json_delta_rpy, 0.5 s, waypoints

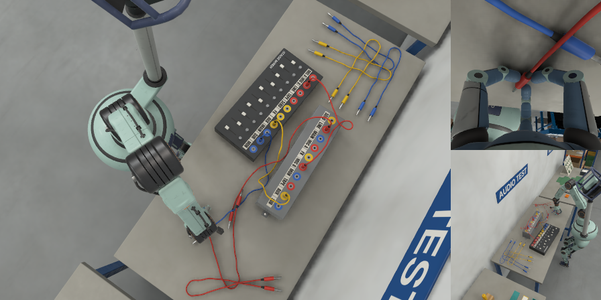R 308 -148 852, -24 2 -97, -37 -93 7, 19, tips 0 -18 133, 14 9 131, -15 9 133. Base. Camera 418 -96 2143, -11 17 -98, 84 54 0

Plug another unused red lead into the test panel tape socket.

{"arm": {"position": {"x": -0.8, "y": 0.7, "z": -2.8}, "rotation": {"roll": 0.2, "pitch": 0.2, "yaw": -0.1}, "grip": 0.00, "thumb": {"thumb_x": 0.0, "thumb_y": 11.7, "thumb_z": -7.7}, "index": {"index_x": -9.3, "index_y": -7.5, "index_z": -6.2}, "middle": {"middle_x": 10.0, "middle_y": -8.3, "middle_z": -7.4}}, "base": {"forward": 0.0, "left": 0.2, "turn_left": 0.0}}
